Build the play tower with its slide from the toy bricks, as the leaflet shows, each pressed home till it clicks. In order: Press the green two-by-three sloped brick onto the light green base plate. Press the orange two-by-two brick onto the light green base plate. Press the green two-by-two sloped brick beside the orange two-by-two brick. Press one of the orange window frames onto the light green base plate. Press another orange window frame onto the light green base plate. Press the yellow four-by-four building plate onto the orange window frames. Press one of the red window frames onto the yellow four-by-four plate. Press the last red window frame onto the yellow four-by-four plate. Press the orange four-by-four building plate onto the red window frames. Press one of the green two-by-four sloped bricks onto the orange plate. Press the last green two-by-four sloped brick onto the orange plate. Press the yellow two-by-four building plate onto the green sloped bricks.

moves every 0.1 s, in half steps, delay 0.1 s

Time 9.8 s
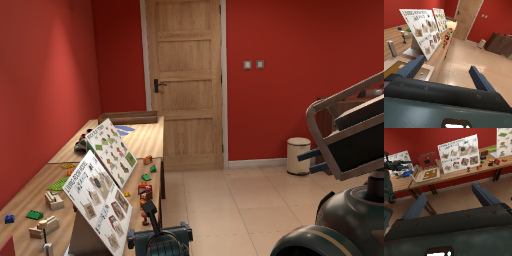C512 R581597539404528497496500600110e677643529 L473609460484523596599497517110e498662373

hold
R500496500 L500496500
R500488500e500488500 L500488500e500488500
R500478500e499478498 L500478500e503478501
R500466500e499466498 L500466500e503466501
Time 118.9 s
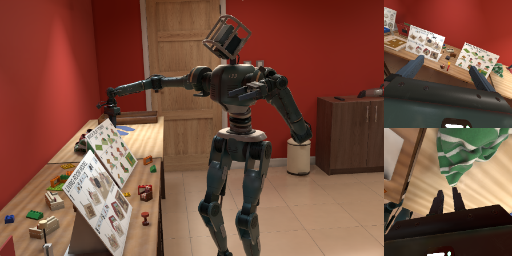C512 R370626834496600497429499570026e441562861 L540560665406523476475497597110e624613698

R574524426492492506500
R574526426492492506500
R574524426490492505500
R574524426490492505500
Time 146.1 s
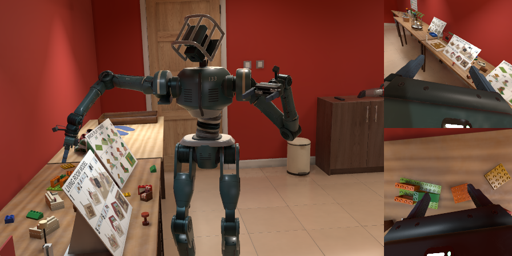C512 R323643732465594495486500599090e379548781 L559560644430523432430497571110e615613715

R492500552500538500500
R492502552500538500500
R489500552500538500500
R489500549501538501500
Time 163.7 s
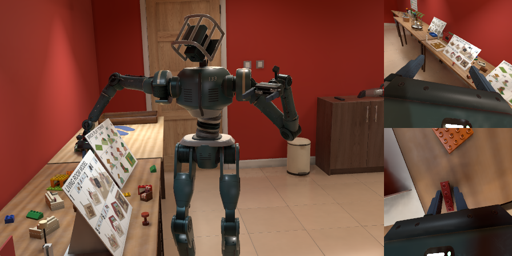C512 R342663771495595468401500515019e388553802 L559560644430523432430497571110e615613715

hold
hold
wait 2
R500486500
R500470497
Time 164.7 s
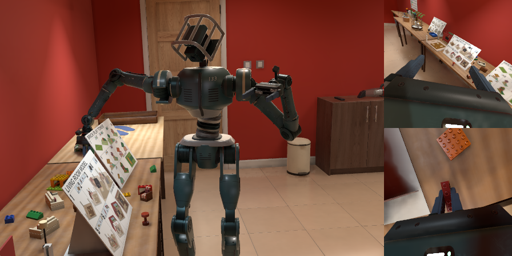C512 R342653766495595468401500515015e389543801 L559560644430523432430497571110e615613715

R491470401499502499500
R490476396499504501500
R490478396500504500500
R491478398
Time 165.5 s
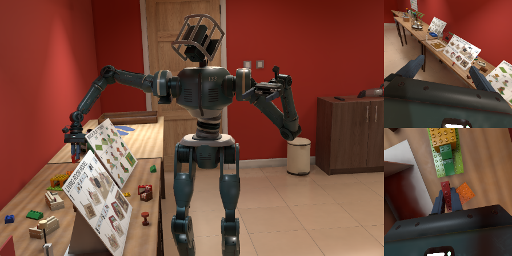C512 R338642727494595468402500518015e381542783 L559560644430523432430497571110e615613715

R489478395
R488480398500502500500
R488490401
R490502408499504501500
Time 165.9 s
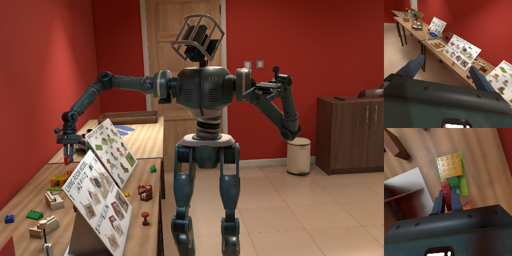C512 R335637705494595468402500520015e377550775 L559560644430523432430497571110e615613715

R493524432
R495538460
R498540483
R500530494
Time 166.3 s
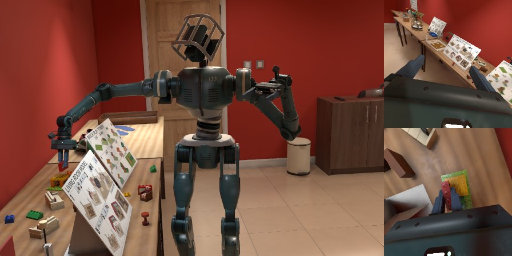C512 R334641691493595468402500521015e376564767 L559560644430523432430497571110e615613715

R501518501
hold
hold
hold
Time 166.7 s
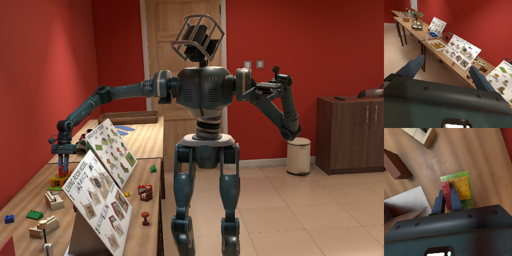C512 R334645690493594468402500521015e376566765 L559560644430523432430497571110e615613715

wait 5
R500498497
hold
hold
hold
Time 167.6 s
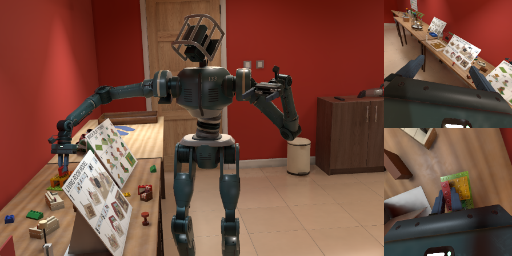C512 R334645690493594468402500521015e376566765 L559560644430523432430497571110e615613715

R500502497
R500502494499500501500
R499504496
R499506499
R500506500
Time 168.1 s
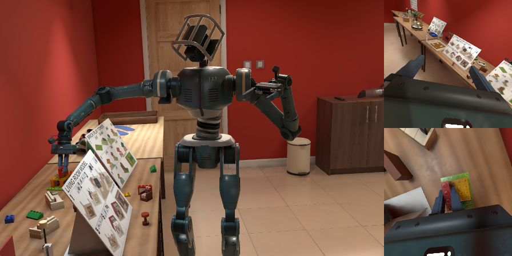C512 R334645689492594467402499521015e376567765 L559560644430523432430497571110e615613715

R501506499
hold
R500502500
hold
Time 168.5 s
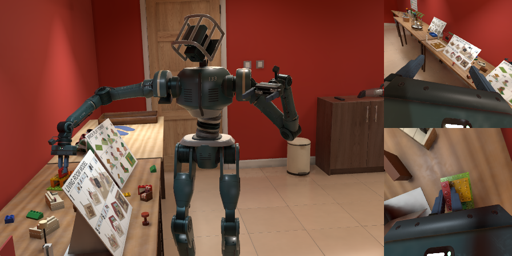C512 R334647689492594467402500521015e376568765 L559560644430523432430497571110e615613715

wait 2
R500500503
R501502504
R500506503
R500508500
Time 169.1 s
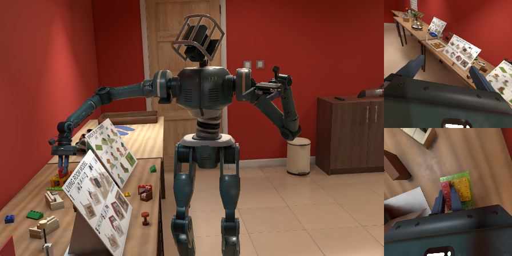C512 R334647689492594467402500521015e376567765 L559560644430523432430497571110e615613715

R500512500
R500514500
R500518500503500500500
R500524500504500499500
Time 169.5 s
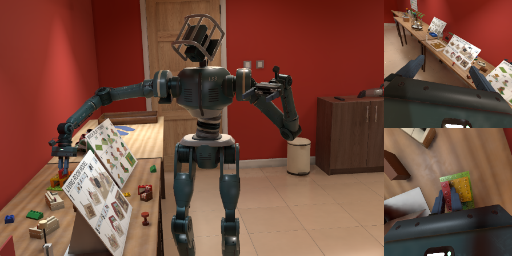C512 R334648689492594467402499521015e376568764 L559560644430522432430497571110e615613715

R500522500503500500500
R501520501499500501500
R501520501499500499500
R501518501499500496500
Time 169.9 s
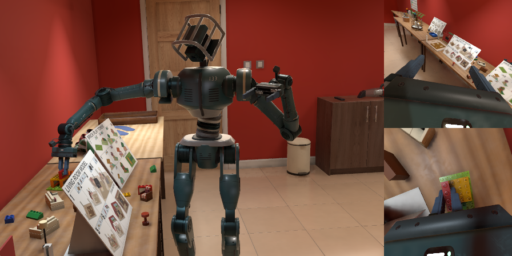C512 R333649689491594467402499522015e376569764 L559560644430522432430497571110e615613715

R501508501
R501500501
R501498501500500500500
hold
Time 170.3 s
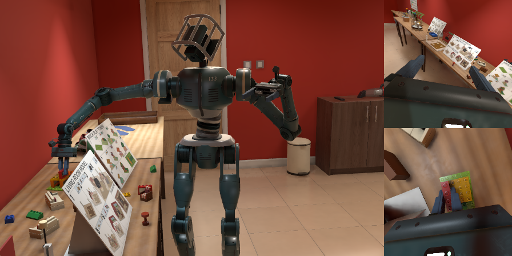C512 R334649689493594467402500521015e376569764 L559560644430523432430497571110e615613715

hold
hold
R500498500500500500513
hold
hold
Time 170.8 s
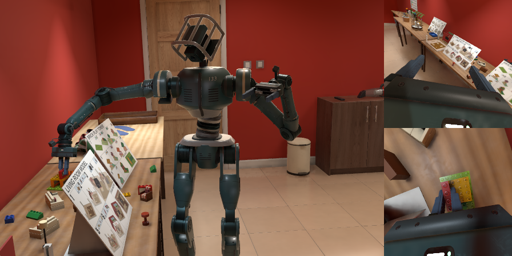C512 R334649689493594467402500521016e376568764 L559560644430523432430497571110e615613715

hold
hold
hold
R499484499
R499466499
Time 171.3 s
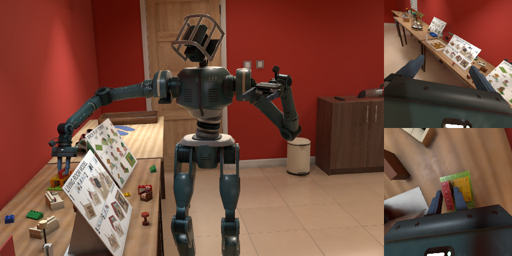C512 R334649689493594467402500521028e376568764 L559560644430523432430497571110e615613715

R499442490500502500500
R499428479501504501500
R501418458501510501500
R502416438503516500500
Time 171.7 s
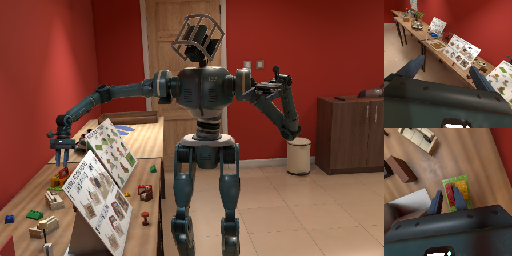C512 R334636687491594468403499524028e376565766 L559560644430523432430497571110e615613715

R506416425504518499500
R512414425504518499500
R524412436506518494500
R538410450507518490500
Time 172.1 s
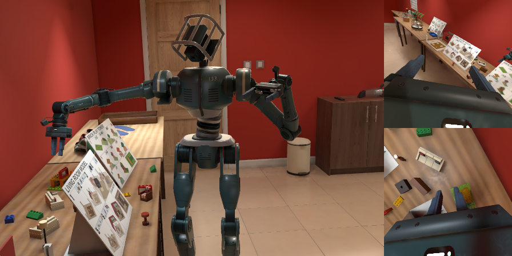C512 R336618672489595471407500536028e376569756 L559560644430523432430497571110e615613715

R555410467510516485500
R570416481513514482500
R587440487513518482500
R602466486512526486500
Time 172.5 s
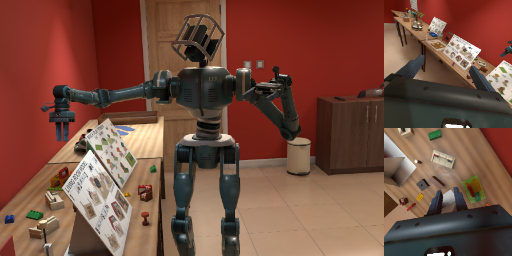C512 R351600666499598480413509549028e378569743 L559560644430523432430497571110e615613715

R609494484512532489500
R609514482510534493500
R605528480509536495500
R604534479510538496500
